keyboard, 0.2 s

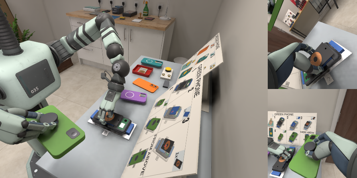R -196 273 211, 45 65 61, 81 -1 -59, 11, tips 13 23 103, 13 57 105, 5 38 52, -9 36 47. L -93 446 376, -1 100 -2, 39 3 92, 55, tips 13 -5 104, 20 -72 105, 6 -72 105, -9 -35 50. Base. Camera 497, 2 62 78, 100 -3 0

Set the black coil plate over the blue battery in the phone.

R> x11 L> f4 e1 x15
